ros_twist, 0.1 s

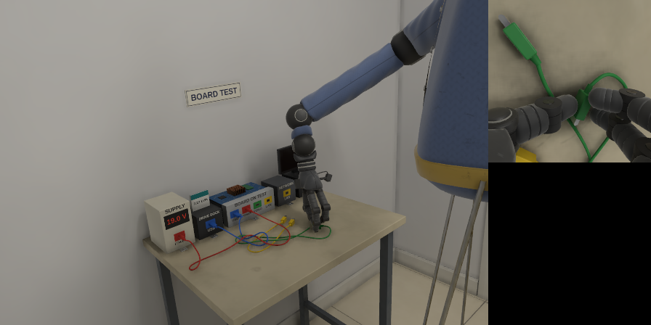R 583 -350 17, -22 19 -96, -75 60 29, 12, tips 0 -3 170, 15 27 160, -15 35 182. Base. Camera 53 648 585, 60 -74 -29, -79 -60 -10

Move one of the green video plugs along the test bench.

twist: {linear: {x: 0.002, y: -0.003, z: 0.048}, angular: {x: 0.00, y: 0.00, z: 0.00}}
gripper: {position: 0.012}
thumb: {thumb_x: 0.000, thumb_y: 0.000, thumb_z: 0.000}
index: {index_x: 0.000, index_y: 0.000, index_z: 0.000}
middle: {middle_x: 0.000, middle_y: 0.000, middle_z: 0.000}
cmd_vel: {linear: {x: 0.000, y: 0.000}, angular: {z: 0.00}}
